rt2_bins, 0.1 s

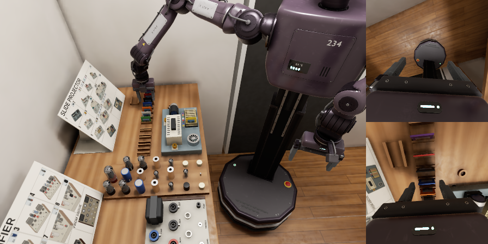R 136 -705 79, 0 0 -100, -48 88 0, 64. L 305 97 197, 0 0 -100, 8 -100 0, 110. Base. Camera 866 -84 864, -60 -33 -73, -44 90 -4

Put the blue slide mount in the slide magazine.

0 128 128 126 128 128 128 107 128 128 128 128 128 128 0 128 128 128
